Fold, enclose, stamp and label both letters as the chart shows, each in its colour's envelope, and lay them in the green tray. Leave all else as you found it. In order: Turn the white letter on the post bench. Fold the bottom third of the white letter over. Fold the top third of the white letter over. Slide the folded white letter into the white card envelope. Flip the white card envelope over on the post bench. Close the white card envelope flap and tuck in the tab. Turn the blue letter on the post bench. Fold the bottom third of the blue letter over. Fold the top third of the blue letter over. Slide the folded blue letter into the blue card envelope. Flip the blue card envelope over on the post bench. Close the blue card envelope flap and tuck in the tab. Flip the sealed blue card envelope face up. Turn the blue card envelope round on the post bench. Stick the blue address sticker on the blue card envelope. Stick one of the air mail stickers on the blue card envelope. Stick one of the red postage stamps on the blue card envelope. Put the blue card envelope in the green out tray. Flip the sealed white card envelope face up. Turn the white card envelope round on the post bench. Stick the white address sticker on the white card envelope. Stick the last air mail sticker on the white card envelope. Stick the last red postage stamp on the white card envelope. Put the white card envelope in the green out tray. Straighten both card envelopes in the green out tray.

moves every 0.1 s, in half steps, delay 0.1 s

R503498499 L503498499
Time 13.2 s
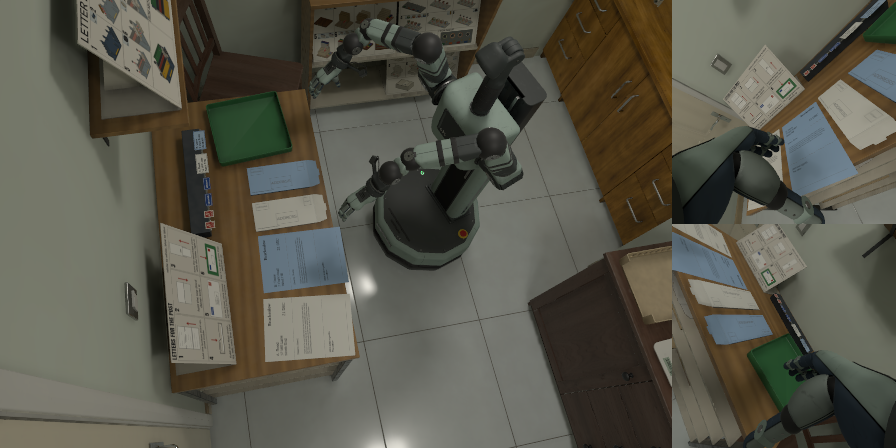C568 R519886539501600501413501450081t513490603i518589604m503590605r489590602e593810527 L546884426501600500587499550081t513510603i518411604m503411605r489410602e634811447

L503500499
L505504498502502501500
L510508498503504499500
L513512495505508498500e504506469
L517518493505512498500e511508452
L523522489507514499500e515510443
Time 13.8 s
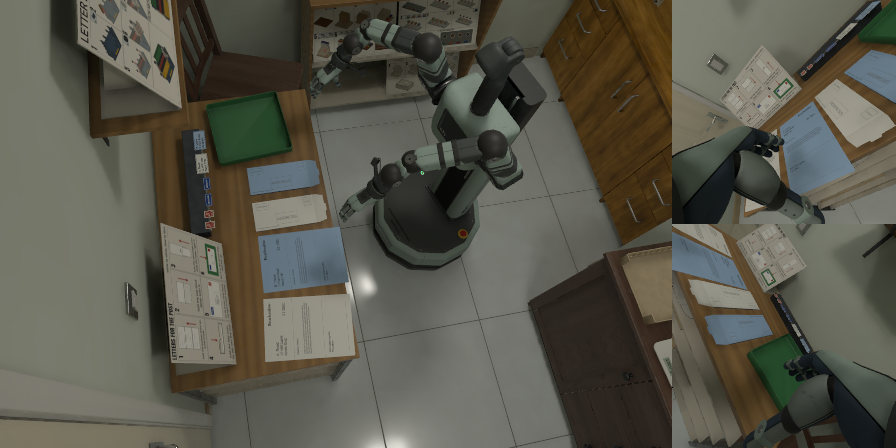C568 R519886539501600501413501450081t513490603i518589604m503590605r489590602e593810527 L547886426502600502588497547081t513510603i518411604m503411605r489410602e635812444

L527526491510516498500e519514436
L529528492511520501500e524520429
L533530492510522503500e529526423
L536530491509522504500e534534418
L538528492508524506500e539542417
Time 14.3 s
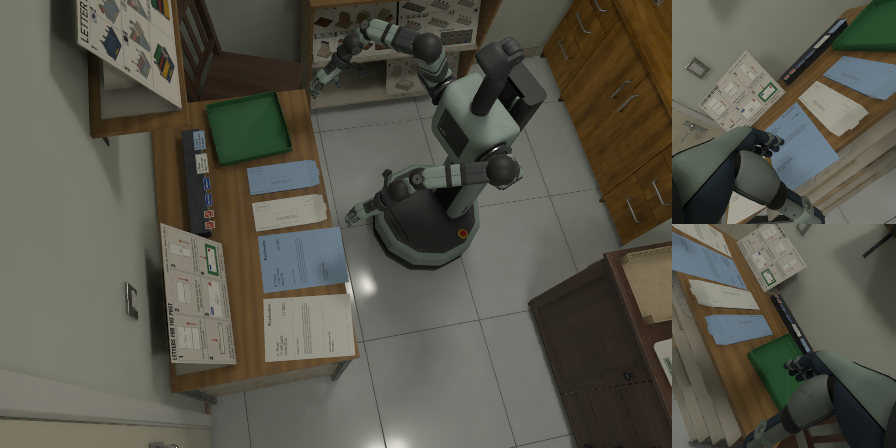C568 R519886538501600501413501450081t513490603i518589604m503590605r489590602e593810527 L553893424503599510595494531081t513510603i518411604m503411605r489410602e642816426

L539528493509524509500e545550418
L540526491508524511500e551556420
L541522489505522513500e554562426
L542520487501520516500e561566432
L542516487500518518500e562570442
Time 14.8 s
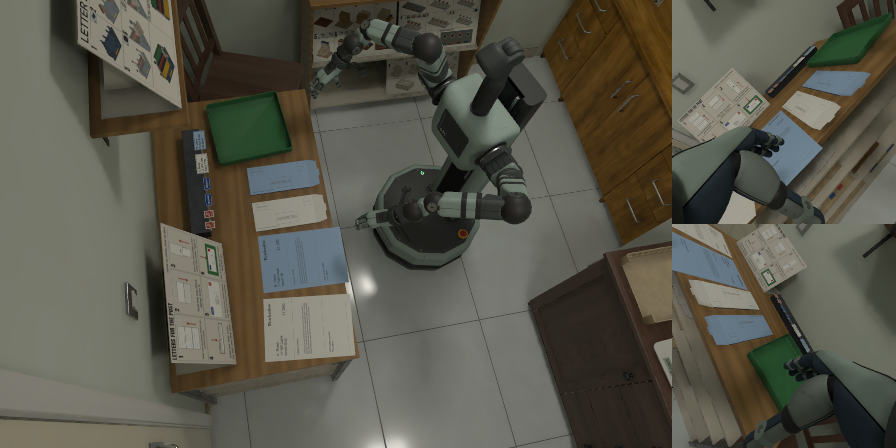C568 R519886538501600501413501450081t513490603i518589604m503590605r489590602e593810527 L564901421495598517600504506081t513510603i518411604m503411605r489410602e659833401

L542514487497516519500e564572451
L541512485495514520500e564572460
L540510482493512519500e562568470
L538508481491508518500e559564480
L536508482490506515500e555560487
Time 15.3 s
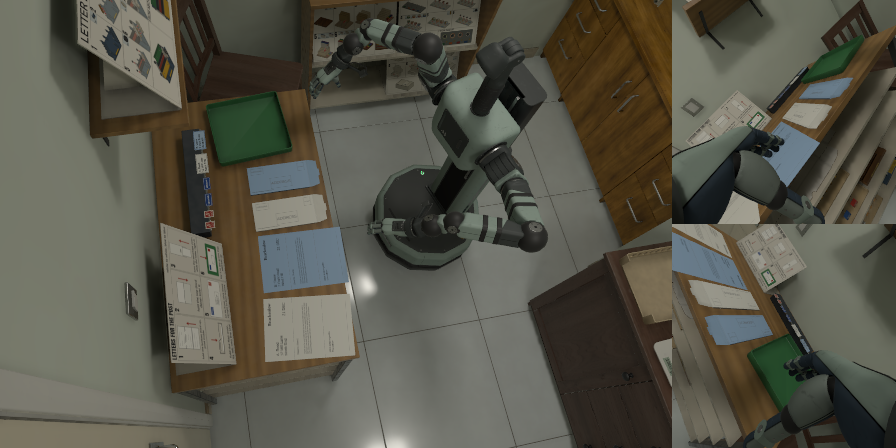C568 R519886538501600501413501450081t513490603i518589604m503590605r489590602e593810527 L573904417481597515598520493081t513510603i518411604m503411605r489410602e674849392

L533506483489504513500e548552493
L529504486490502511500e541542498
L526504488491502509500e536538500
L521504490492500507500
L514502494495500506500
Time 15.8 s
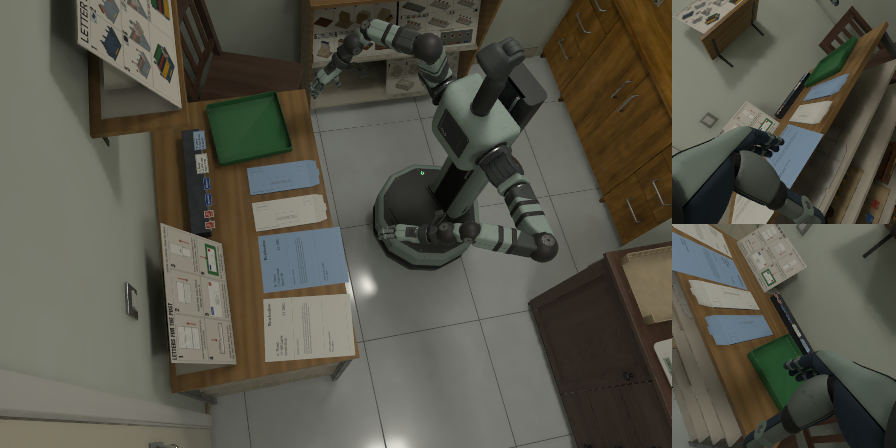C568 R520886538501600501413501450081t513490603i518589604m503590605r489590602e593810527 L581905412469595508594532487081t513510603i518411604m503411605r489410602e687863390

L508500497
hold
hold
hold
hold
hold
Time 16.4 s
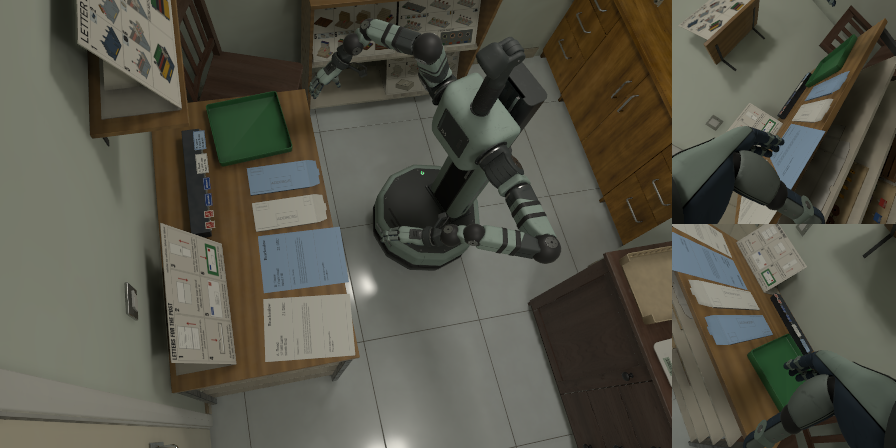C568 R519886538501600501413501450081t513490603i518589604m503590605r489590602e593810527 L583906410466594505593534487081t513510603i518411604m503411605r489410602e690865390

L502496505
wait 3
R501500503
R501506503498500499500
R500514500497500496500
R500526496495500493500e483500516
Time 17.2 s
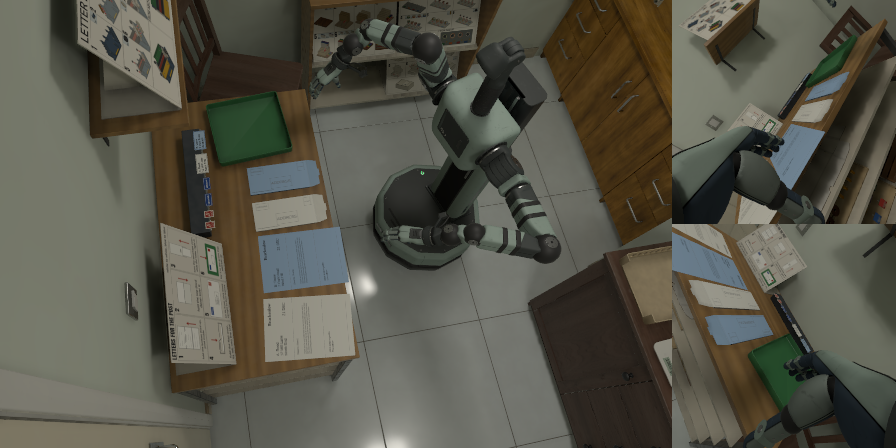C568 R520888538502600500413502450081t513490603i518589604m503590605r489590602e592810527 L583906411466594505593534487081t513510603i518411604m503411605r489410602e690865390

R500536491492498489500e478500527
R501544485488498488500e470502534
R503554479487498485500e463504538
R506560474484498483500e458508544
R510562467482496482500e455512551
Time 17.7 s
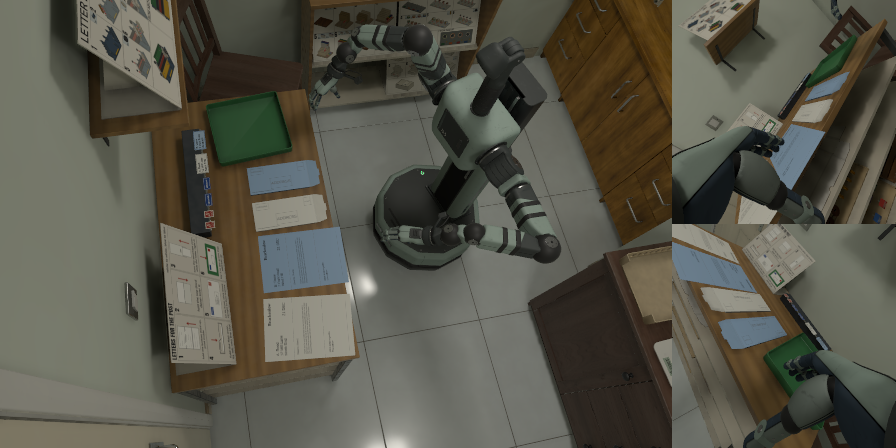C568 R520901532515598489415507448081t513490603i518589604m503590605r489590602e583811537 L583906411466594505593534487081t513510603i518411604m503411605r489410602e690865390

R514560458480496481500e453516559
R517558448476496481500e450520565
R520552441473496482500e450528569
R523542436471496481500e452534574
R524530429470496483500e455540578
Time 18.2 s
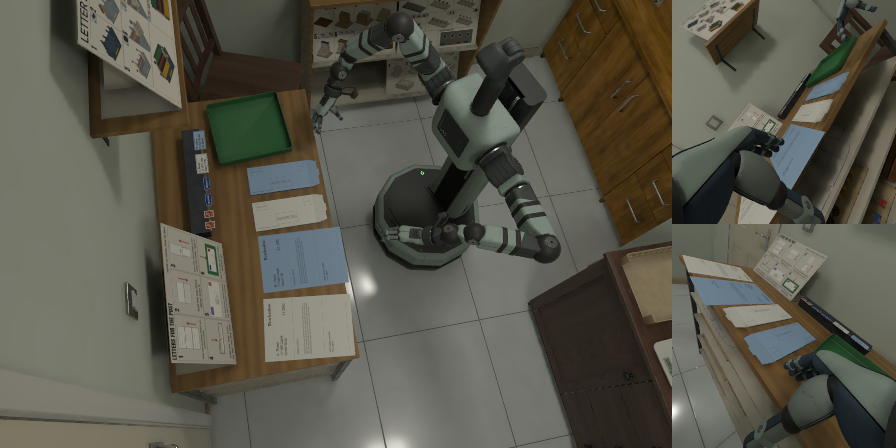C568 R525915518531591471418510444081t513490603i518589604m503590605r489590602e573815551 L583906411466594505593534487081t513510603i518411604m503411605r489410602e690865390

R523518427469496487500e456546579
R523506427470496492500e461552579
R523496431472492497500e467558580
R524490438478488505500e472564575
R524488452485484513500e479566570
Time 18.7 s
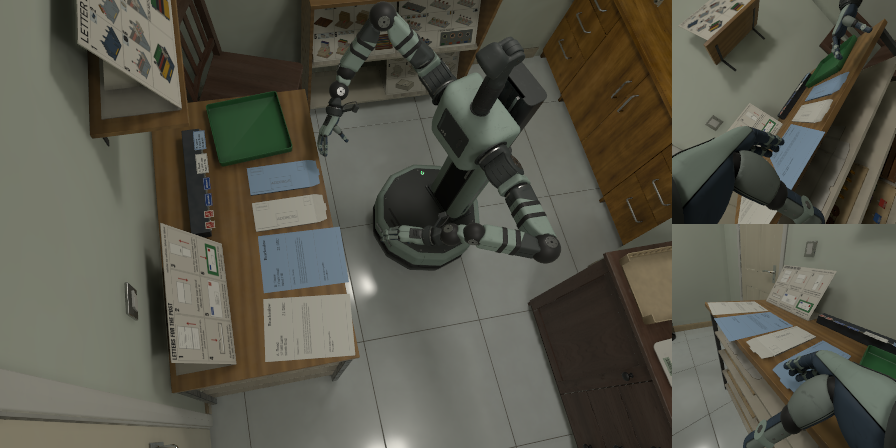C568 R532917496540576450423499436081t513490603i518589604m503590605r489590602e561832576 L583906411466594505593534487081t513510603i518411604m503411605r489410602e690865390

R522486464492482521500e487564563
R519486476497480530500e492562556
R515484487499480533500e495562551
R509480500502482537500e501556547
R502478510504484538500e506552546
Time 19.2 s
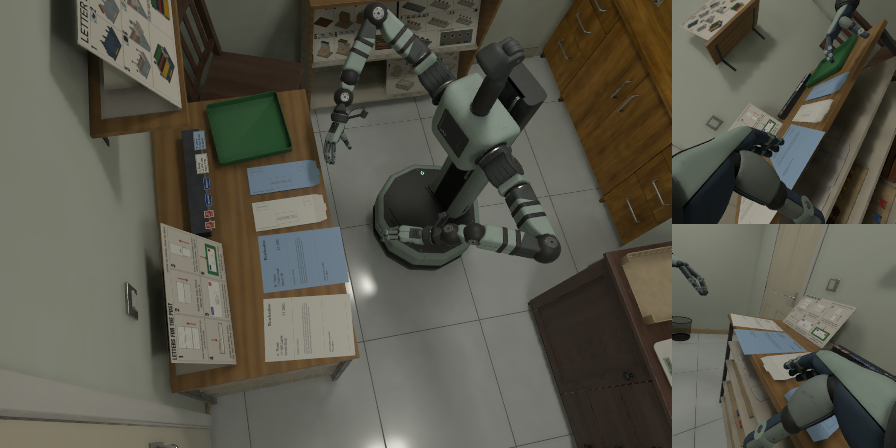C568 R535913491528584454439478424081t513490603i518589604m503590605r489590602e560848592 L583905411466594505593534487081t513510603i518411604m503411605r489410602e690865390

R497478519506484537500e509550540
R491478527508488538500e513546538
R489480532507492535500e515538532 L502498501
R488480534509494531500e515538532
R487482536509494527500e514532525
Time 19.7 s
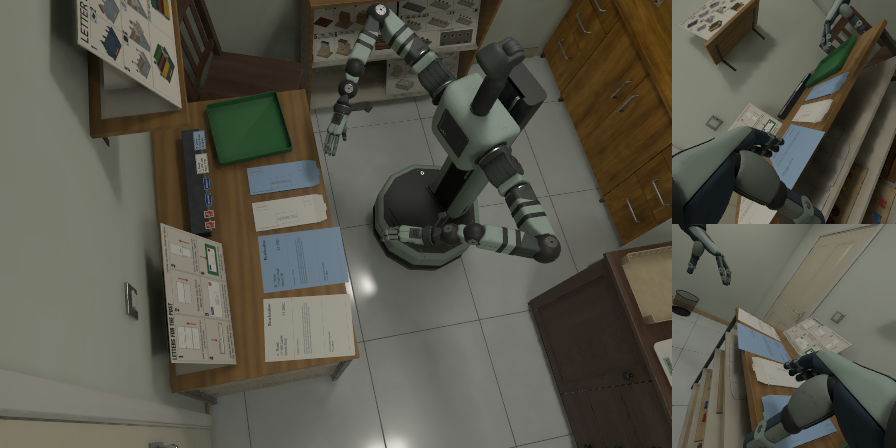C568 R532909497505592461455467417081t513490603i518589604m503590605r489590602e563859601 L583905411466594505593534487081t513510603i518411604m503411605r489410602e690865390

R488486534508496524500e514524521
R489488530508498520500e513516518
R492490525506498514500e510514512
R496492518504498511500e507512508
R496496512504500506500
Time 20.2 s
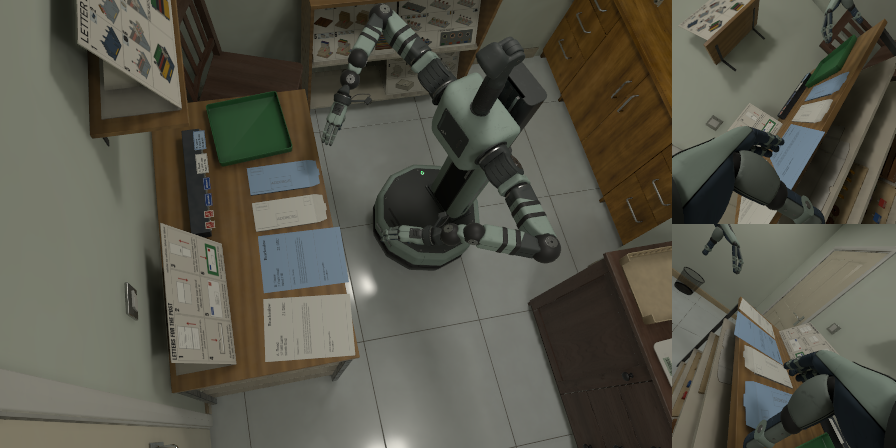C568 R528905505489594467464466413081t513490603i518589604m503590605r489590602e567866607 L583905411466594505593534487081t513510603i518411604m503411605r489410602e690865390

R500498504
hold
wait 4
R504498502
hold
hold
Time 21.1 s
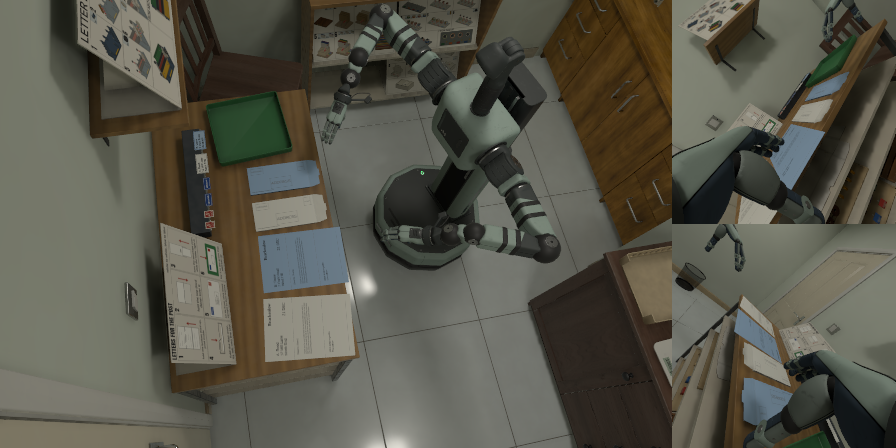C568 R528905506487594469464466413081t513490603i518589604m503590605r489590602e568866608 L583905411466594505593534487081t513510603i518411604m503411605r489410602e690865390

R502498501
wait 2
B501503499
B502510497
B504517495
B506523493
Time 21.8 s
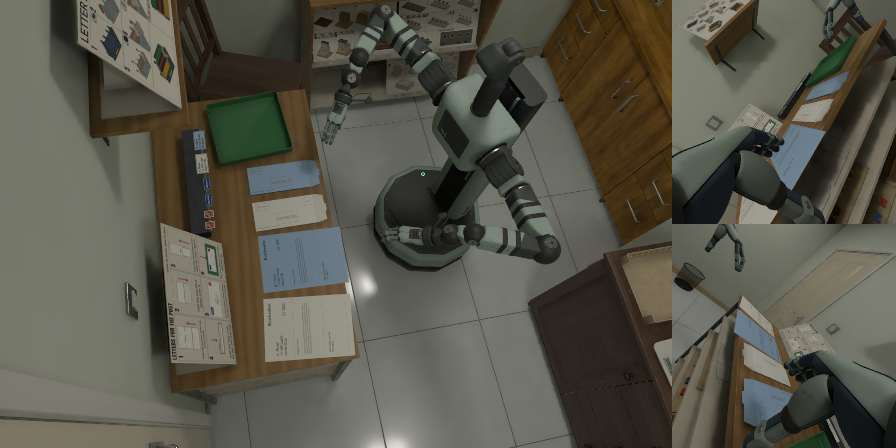C568 R529905504487594468464466413081t513490603i518589604m503590605r489590602e570866605 L583905408467594505593534486081t513510603i518411604m503411605r489410602e690865386

B507530491
B509536489
B511542487
B512547485
B513552483
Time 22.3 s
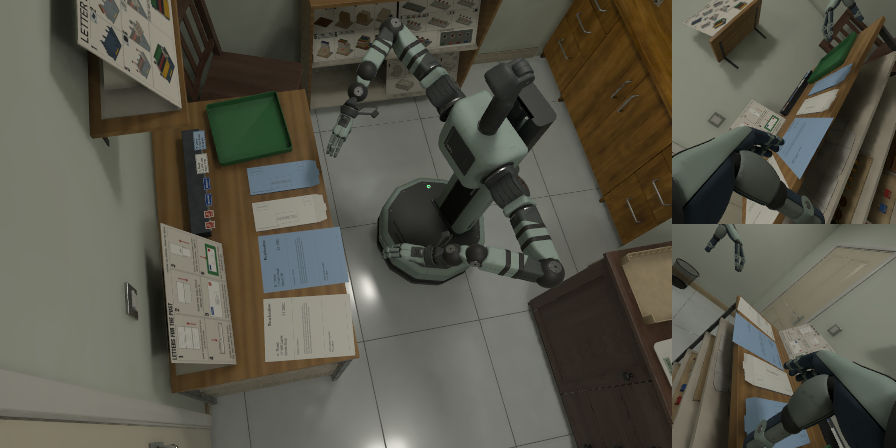C568 R534905489486594469460466415081t513490603i518589604m503590605r489590602e579866588 L584905391467594507592534482081t513510603i518411604m503411605r489410602e690865364

B514557482
B515560482
B516563481
B517566479
B517568478
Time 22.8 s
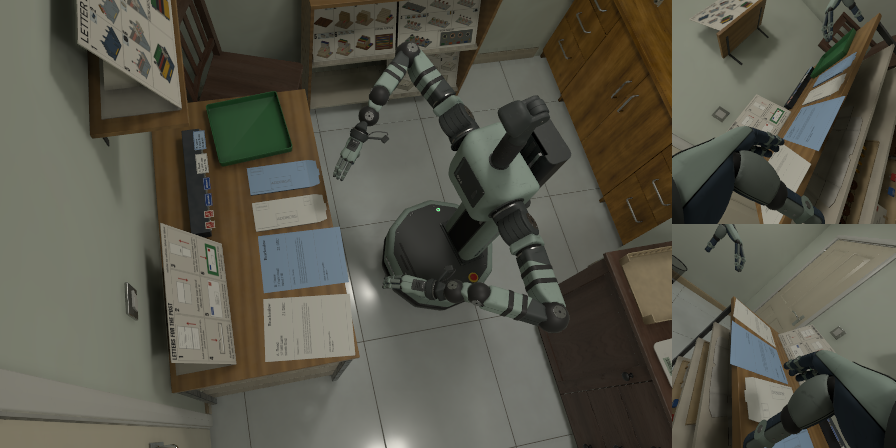C568 R541905467484594470455466418081t513490603i518589604m503590605r489590602e590866567 L584905366467594509591534476081t513510603i518411604m503411605r489410602e688865337

B517570478
B518570478
B518570478
B518569479
B517567479
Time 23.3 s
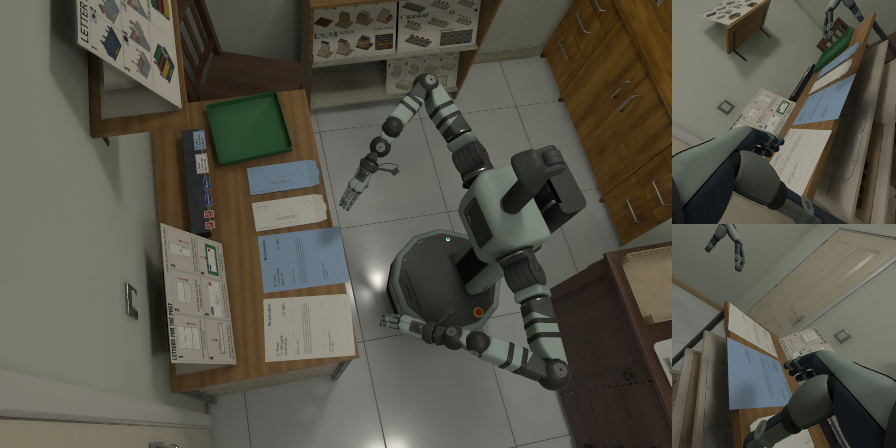C568 R547905436481594472447466422081t513490603i518589604m503590605r489590602e607866528 L581905332468594512588534468081t513510603i518411604m503411605r489410602e682865289

B517565480
B516563480
B515560481
B513555483
B512550485
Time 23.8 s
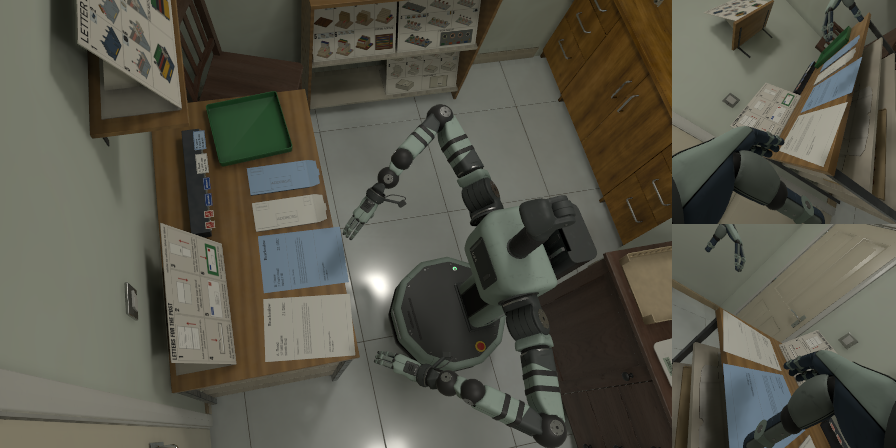C568 R551905411479594474442466426081t513490603i518589604m503590605r489590602e617866498 L577906304469594515586534461081t513510603i518411604m503411605r489410602e674865255

B511545486
B510540487
B509534489
B507528491
B505521494
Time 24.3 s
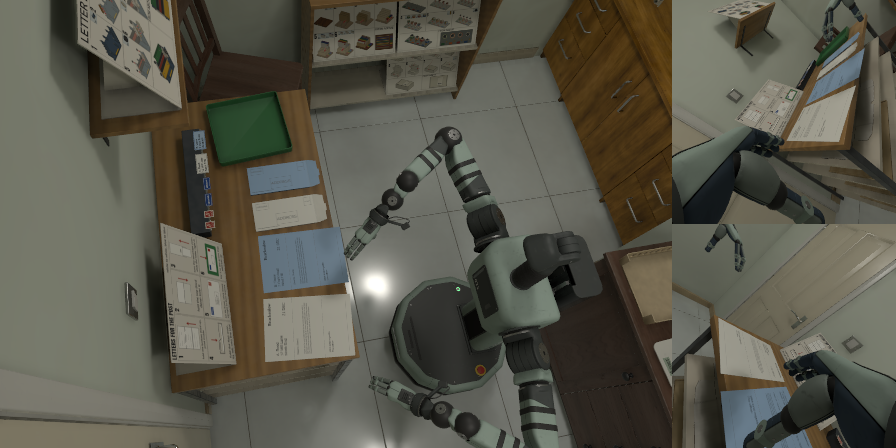C568 R552905395478594475438466429081t513490603i518589604m503590605r489590602e622866479 L573906287470594516584534457081t513510603i518411604m503411605r489410602e668865234

B503515496
B502508497
hold
hold
hold
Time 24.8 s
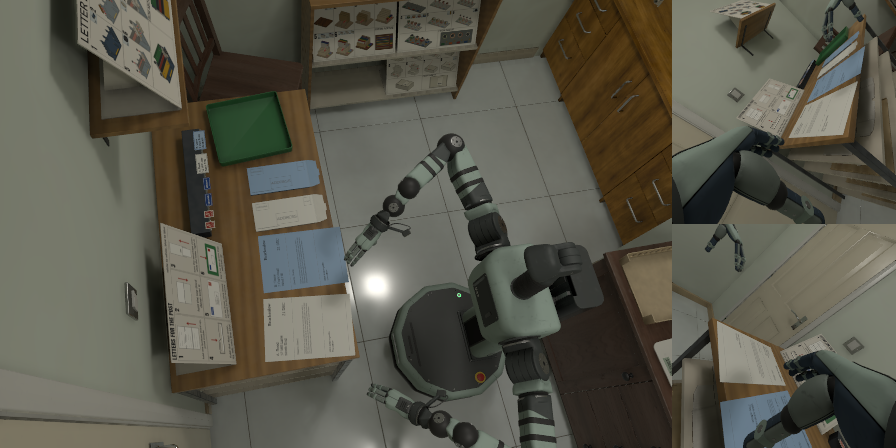C568 R552905392477594475438466430081t513490603i518589604m503590605r489590602e623866476 L572905284470594516583534457081t513510603i518411604m503411605r489410602e666865230

R502498500
hold
hold
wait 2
Rt504502501i500502499
Rt528520501i501511495m500507499r500503499
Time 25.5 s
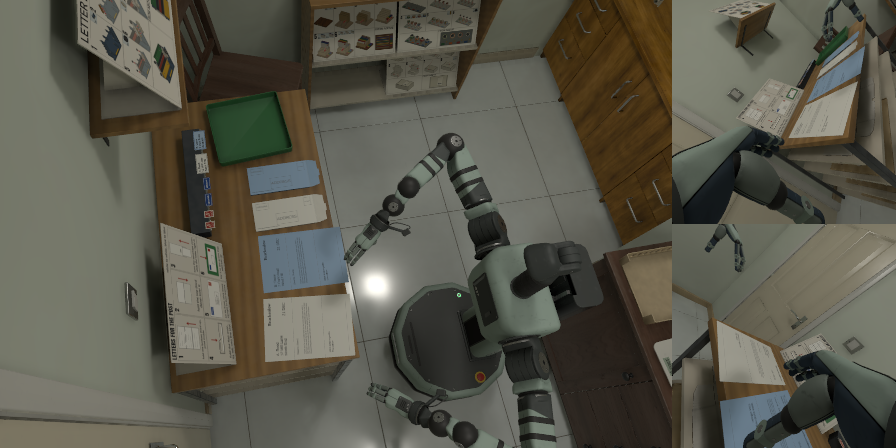C568 R552905393477594475438466430081t513490603i518589604m503590605r489590602e623866476 L572905285470594516583534457081t513510603i518411604m503411605r489410602e666865230

Rt548546491i503519490m500517496r499510496
Rt546569474i504528480m500532486r497521490
Rt516577461m500531483r497523486
Rt489560466i502514487m500517489r497517489
Ri501506493m500508493r498509493
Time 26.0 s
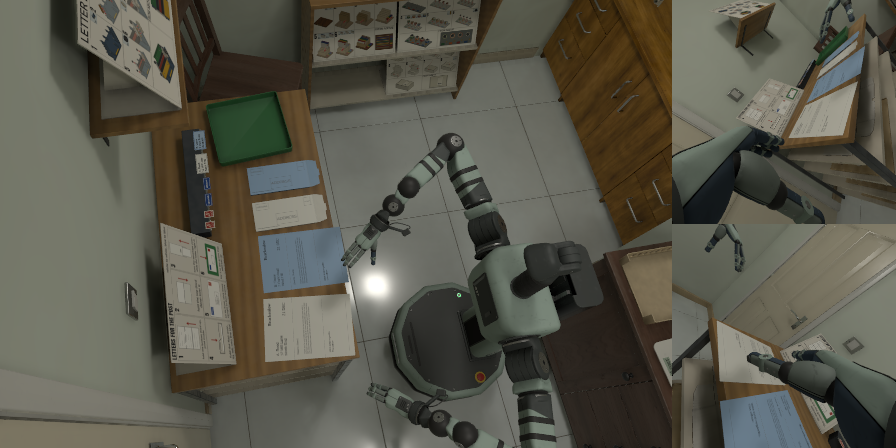C568 R552905393477594475438466430041t567565575i521614589m503623592r487612591e623866476 L572905285470594516583534457081t513510603i518411604m503411605r489410602e666865230

Rm501504495r499508493
Rt493505498i501503496
Rr500503496 Lt504498501i500498499
Rm500501499r500502498 Lt528480501i501489495m500493499r500498499
Rr500501499 Lt548454491i503481490m500482495r499490496
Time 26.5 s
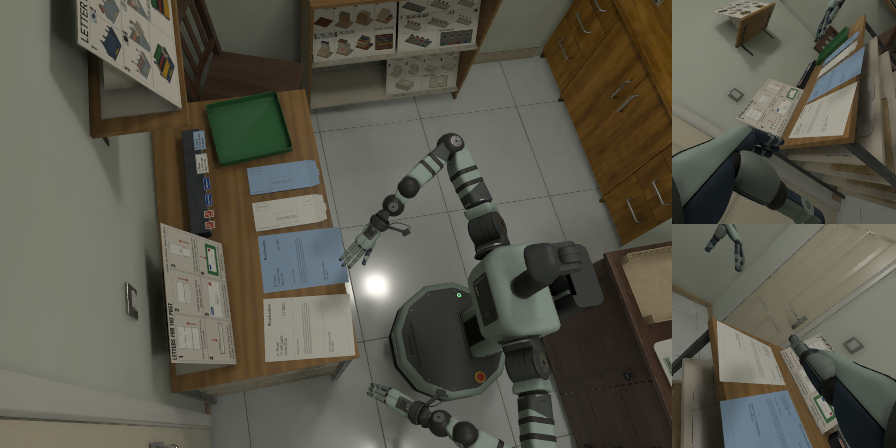C568 R552905393477594475438466430023t547587563i522617586m504628586r485621583e623866476 L572905285470594516583534457081t513510603i518411604m503411605r489410602e666865230

Lt546431474i504472480m500472490r497480490
Lt516423461m500473487r497477486
Lt489441466i502486487m500481488r497479485
Lt480466480i501494493r498487489
Lt489490495i500500499m500498497
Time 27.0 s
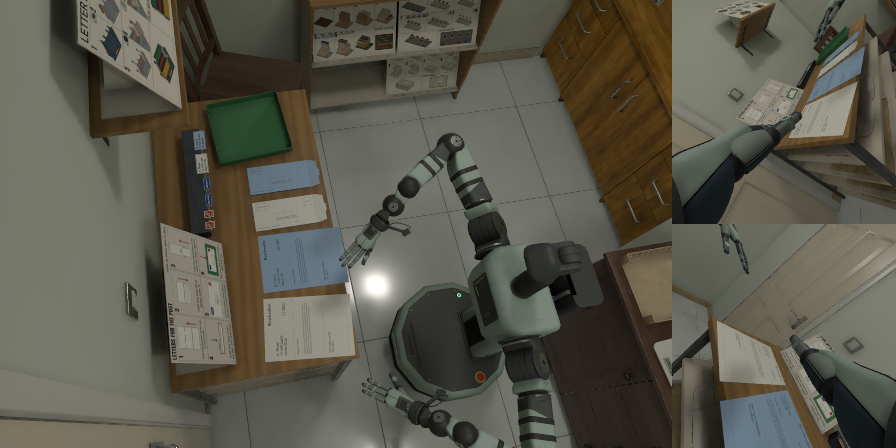C568 R552905393477594475438466430023t547587562i522617585m504629585r485622582e623866476 L572905285470594516583534457033t562427570i521385587m503378593r486386589e666865230

Lt496503503i495518513m500516510r500505504
Lt494517510i492544521m500556513r502539518
Lt486528510i493564516m501582487r505575503
Lt476537502i498556505m502569466r505576472
Lt476533495i500533498m502536463r504549456
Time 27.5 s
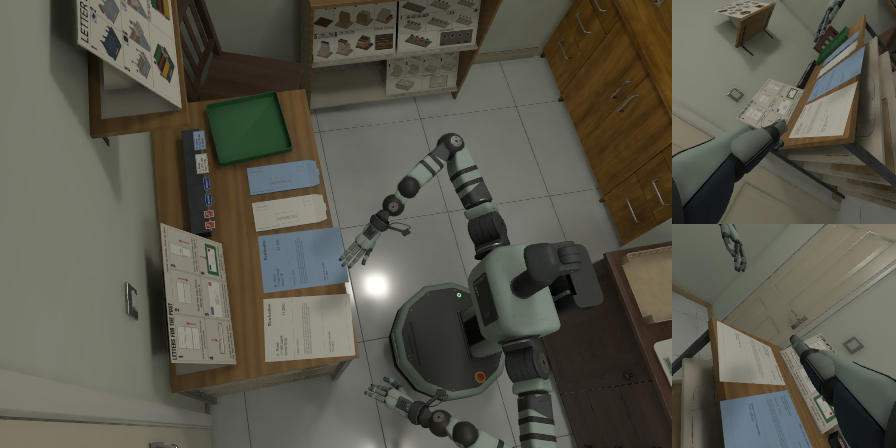C568 R552905393477594475438466430023t547587562i522617585m504629585r485622582e623866476 L572905285470594516583534457000t540434574i513436608m504444596r489435598e666865230

Lt483521495i501513497m501509480r502516466
Li500504499
Lt497503498i501504499m500500495r500501496
R495504495500498500500 Lt497502498i500503499
R482512486502496500500 Li500502499
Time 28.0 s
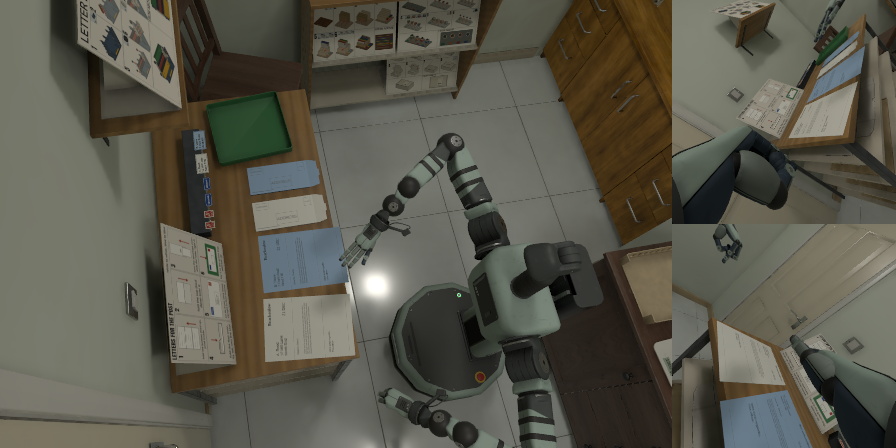C568 R552905393477594474438466429023t547587562i522617585m504629585r485622582e622866475 L572905285470594516583534457000t520461569i514458605m505463564r492466556e666865230

R465522472504492499500 Lt498501499
R447530459504488497500 Lt499501499
R435536452504484497500
R432540447504484499500
R432540447504484499500 Li500499501
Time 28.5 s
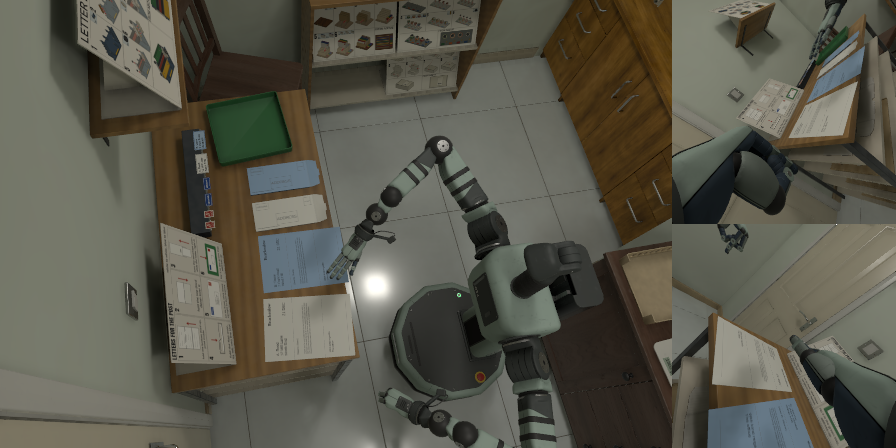C568 R540912384482595476444470423023t547587562i522617585m504629585r485622582e608858466 L572905285470594516583534457000t518463567i515461604m505463563r491466556e666865230

R430540447504482499500
R430540447506482499500
R430540445506484499500
R432542447504486499500
R434548449504486499500
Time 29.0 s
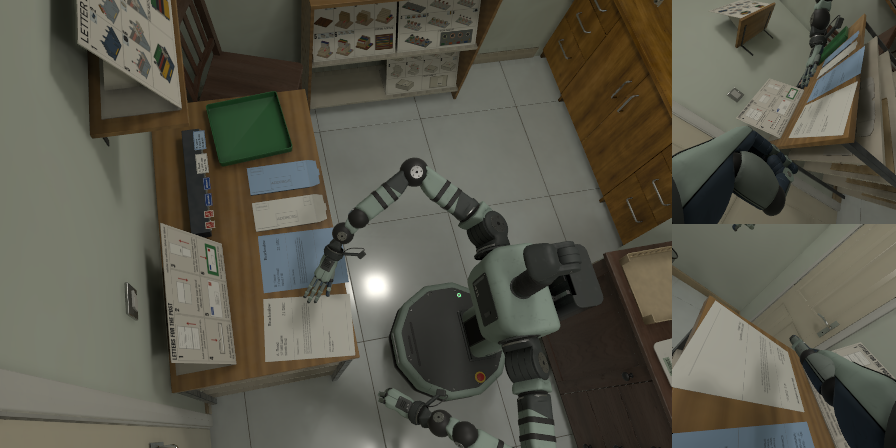C568 R519925368489597478458476413023t547587562i522617585m504629585r485622582e585860438 L572905285470594516583534457000t518463567i515460604m505463563r491466556e667865230

R441556456504488499500
R452562464502492500500
R465556473502494500500
R478540483
R489522491
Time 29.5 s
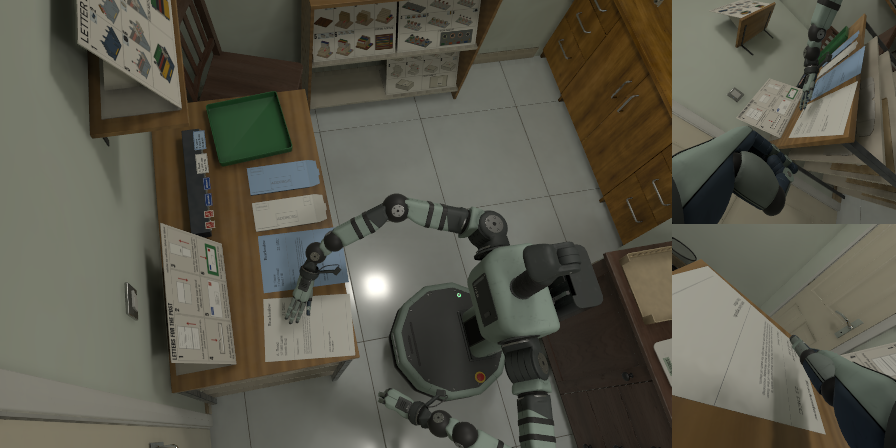C568 R506940357493598480466479408023t547587562i522617585m504629585r485622582e577874417 L572906284470594516583534457000t518463567i515460604m505463563r491466556e667866230

hold
R502500502
hold
hold
hold
hold
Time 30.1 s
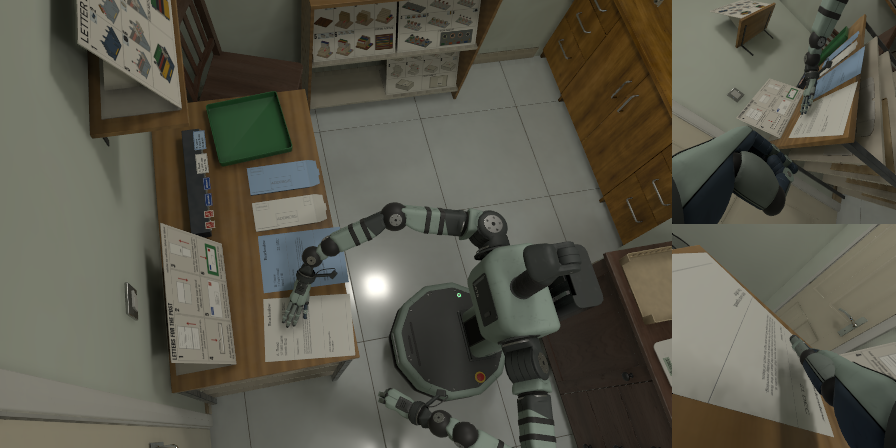C568 R505943356493598480466479408023t547587562i522617585m504629585r485622582e577876416 L572906284470594516583534457000t518463567i515460604m505463563r491466556e667866230

hold
R501498504
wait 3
R504508500
R504518502
R502524502
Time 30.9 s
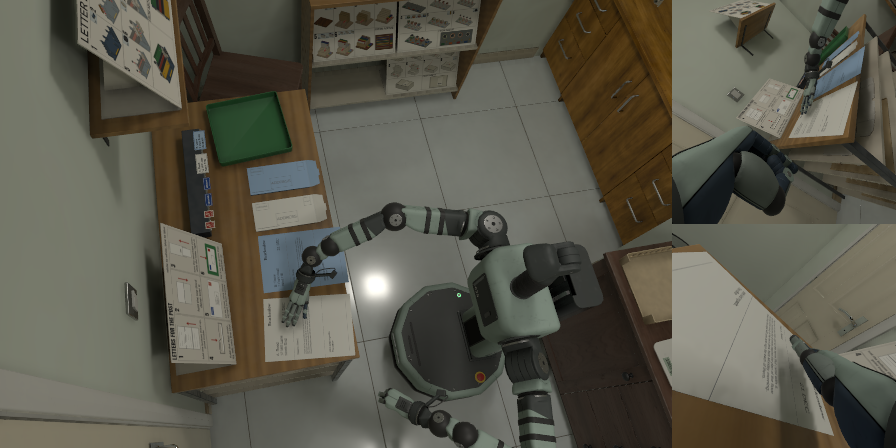C568 R505944357493598480466479408023t547587562i522617585m504629585r485622582e577877415 L572905284470594516583534457000t518463567i515460604m505463563r491466556e667866230

R502524502
R504524500
R502518502
R504512502
Ri500502498
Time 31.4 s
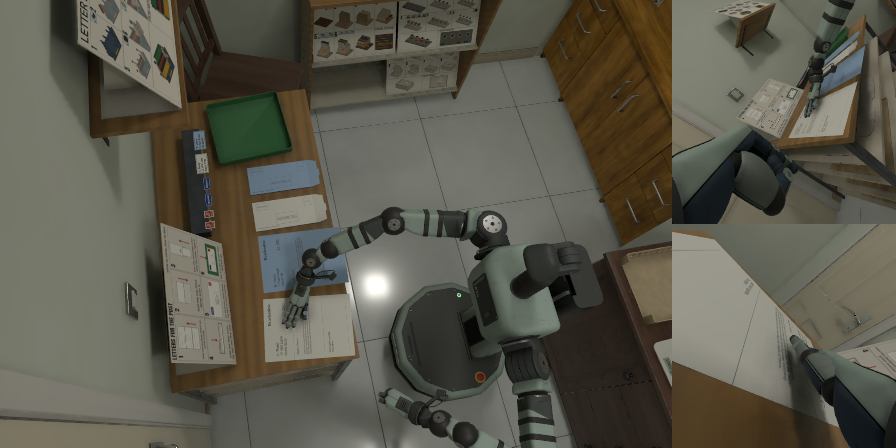C568 R504949357492598480466478409025t547587562i522620583m504630584r485622582e577881414 L572905284470594516583534457000t518463567i515460604m505463563r491466556e667865230

Rm500499502
Ri500501498r500497503
R504504500i500501498r500497502 L501500504
R511508495m500497503r500498502 L498502520
R522514487i500500499m500497504r500500499 L495508540
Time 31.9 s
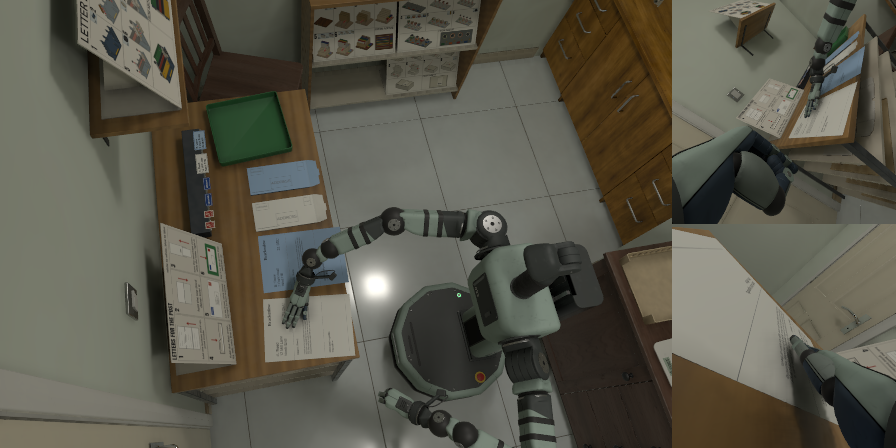C568 R504950357492597479466478409026t547587562i522621581m504631584r485622582e577881414 L572906285470594516583534457000t518463567i515460604m505463563r491466556e667865230

R535514478i501500498m500497503r500499500 L490512563
R546510471i501500499m500496505r500499501 L486518583
R550510468i502500498r501500500e499490512 L484520595
R552510468i502500498r500501499 L484520597
R553508466i502500497m502495505r501500501 L484520597500502502500
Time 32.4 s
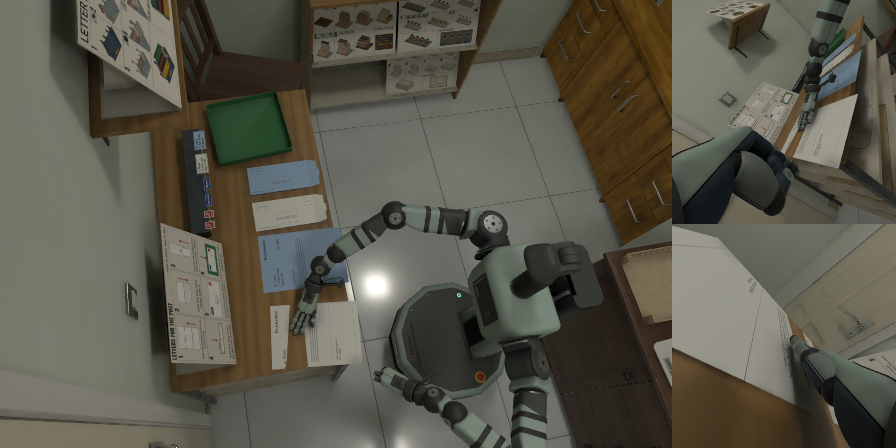C568 R512950350491597478465477409027t547587562i521622580m502631583r485623580e577878418 L569910302470594516584534457000t518463567i515460604m505463563r491466556e652857234

R550508468i502500497m502494507r500498503 L484520597
R542508473i502501496m503493508r500499502 L484520597e399480564
R532508482i501500497m502494507r500497503 L486522597e404486573
R522508489i500498503m502493508 L486522599e409490581
Ri499498504m503492509r501497503 L484522597e419494587
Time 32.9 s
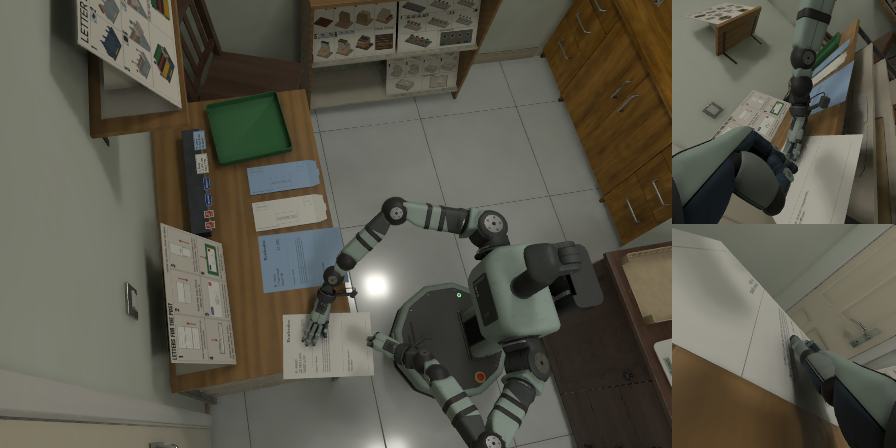C568 R522950342491597479465477409027t547587562i524623576m502631582r485623580e577875420 L565916328470594516583534456000t518463567i515460604m505463563r491466556e625850250

Ri499499504r501497504 L486526593e426502590
Rm504491510 L487534589e433518588
Ri499499502m504491510 L488544579
Ri499500501m504491510r502497504 L492550566500502502500
Ri499499502r502497503 L494542546
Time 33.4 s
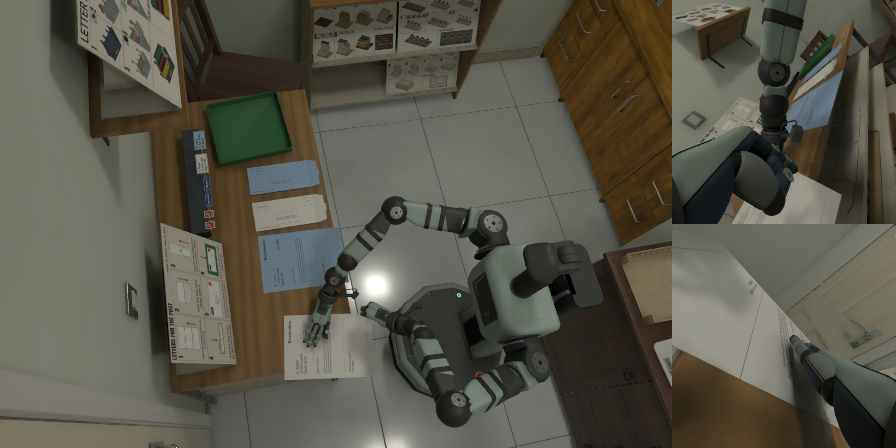C568 R523950342491597478465476409026t547587562i523621580m502630584r485622581e577875420 L561926355470594516583534456000t518463567i515460604m505463563r491466556e604854277

Rm504491509r502498502 L497528528
Ri500500501m504490510r501498502 L501514512
Rr501497503
Ri500499501m505490509
Ri500499501
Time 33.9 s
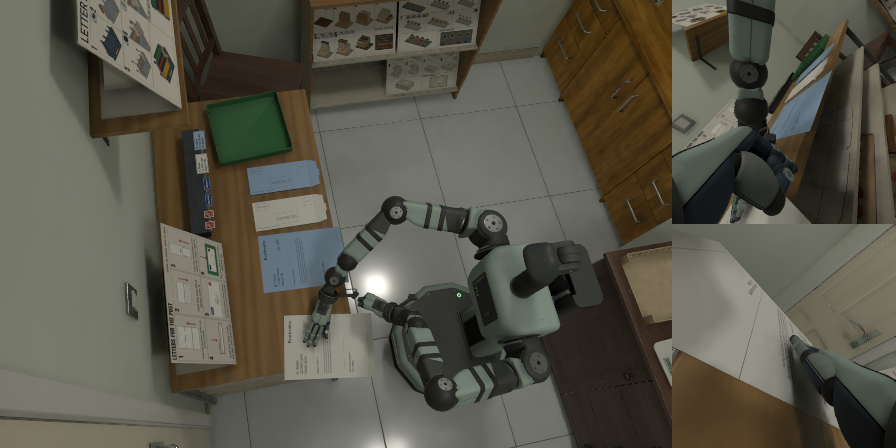C568 R523950342491597478465476409026t547587562i522621581m503630585r485621582e577875420 L560932360470594516582534455000t518463567i515460604m505463563r491466556e602857281

Ri500499501m505490509
Rm505490510
Ri500500499m504491509
L500500496
Rm504490509r500499501
Ri500500498
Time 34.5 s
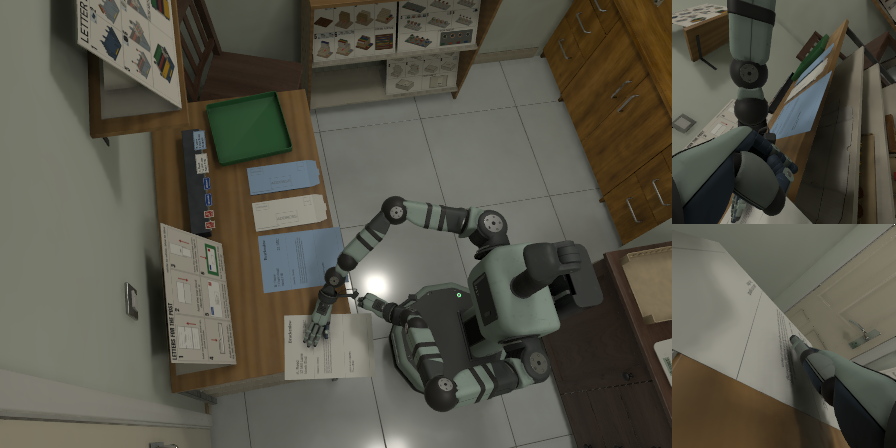C568 R523949341491597478465476409024t547587562i523620582m504629586r486621583e577875420 L560932360470594516582534455000t518463567i515460604m505463563r491466556e602857281

Ri500500498
Ri500500498m504490510
Ri500500498 L502502496
Ri500501497 L504512486
Ri500501496m504490510 L505522478
Ri500502495 L505528478
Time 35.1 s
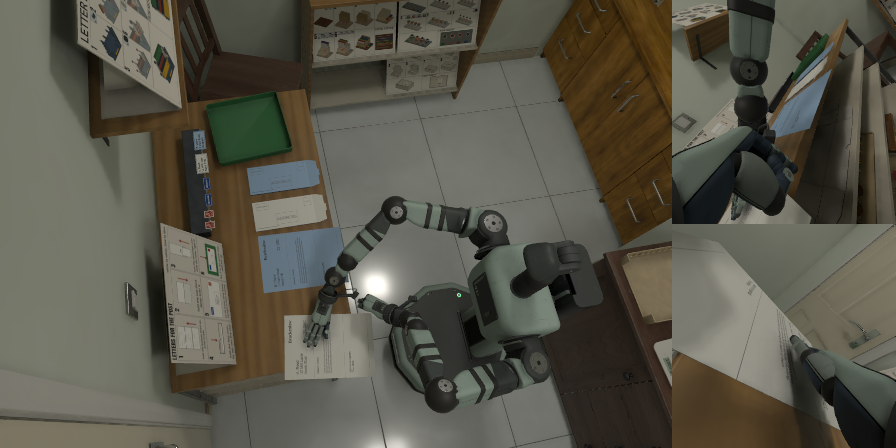C568 R523949341491597478465476409025t547587562i523620582m504629586r485621583e577875420 L560934358470594516583534455000t518463567i515460604m505463563r491466556e602859279

Ri500502495r500499501 L504530482
Ri500500499 L501532490
Ri500499502 L501528492
Ri500498504 L501518488
R508512503 L506508483
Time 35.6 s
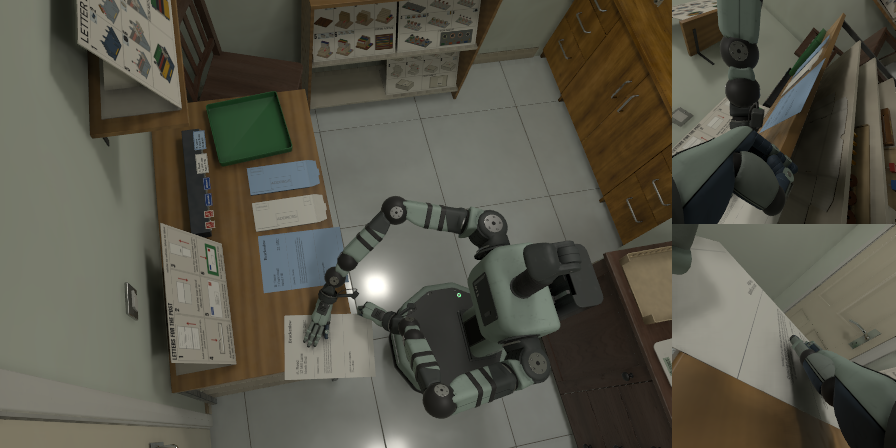C568 R523950342491597478465476409026t547587562i523621579m504629585r485621582e577875420 L561941355470594517583534455000t518463567i515460604m505463563r491466556e602863277

R509512507i500499502 L512504481e506506483
R508514513 L519504478e509506477
R510514519 L528504469498500500500e514502469
R509512525506498497500r499499502 L531502462i499500500
R507512525 L529502459
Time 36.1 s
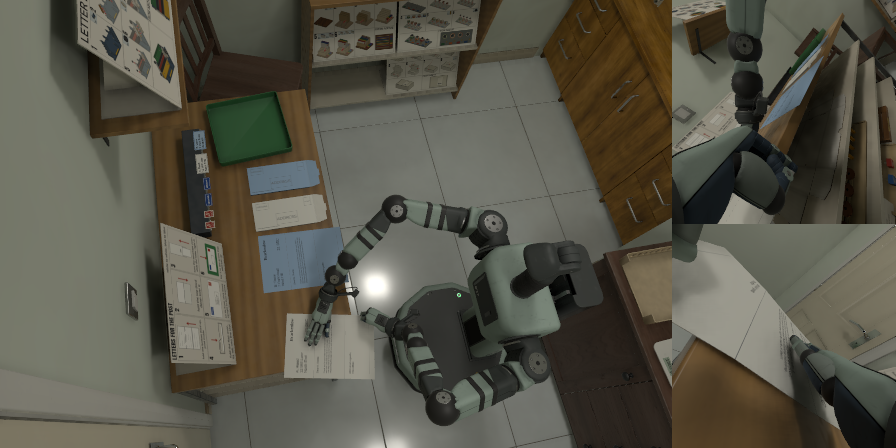C568 R524950344491597478466476409025t547587562i523621581m505630585r486621582e578874423 L565942349470594516583534455000t518463567i515459605m505463563r491466556e605863270

R509512523m502488511 L527504459t500500501
R511512526i499499502r499498502 L526504455i500502499
R511512528m501488511r499499501 L522504450
R513514528m500488511r499498503 L519504448t500501501i500502499e537514448
R513514528i500500501r499499501 L513504447i500501500
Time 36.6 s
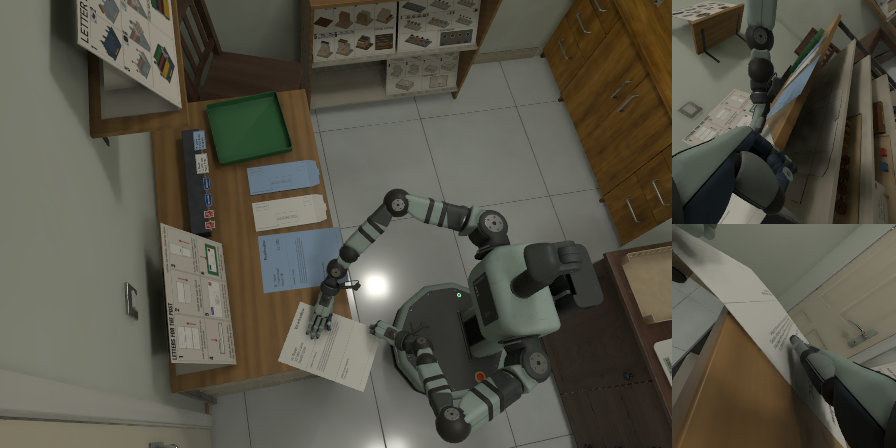C568 R525949350491597478466476409025t547587562i522621581m506629586r485621583e579873428 L572942337470594516583534455000t518462567i515461604m505463563r491466556e612864258

R513514528m499489511r500498502 L511504443
R513514528i500498502r500497503 L505502442
R515514528i500499500r500501499 L501500444i499500500
R517514528m500489510r500501498 L499500445t500500499i500499500
R519516527r500502497 L494500447
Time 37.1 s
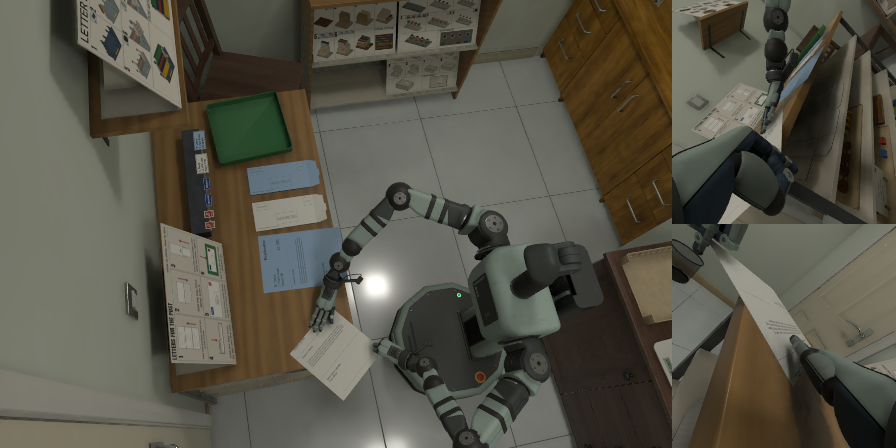C568 R527949355491597478466476409024t547587562i522619583m504628587r485620585e581872432 L573942324470594516583534455000t517463568i515461604m505463563r491466556e622864248

R519516527i501501498 L487500446
R521516525i501501498r501501497 L478498447
R523516523i501501498m501490510r501501497 L480498451
R528514522i501501498m501490510r500501497 L487498456i499497501
R536516523i501500497r500501497 L493500461e526506485
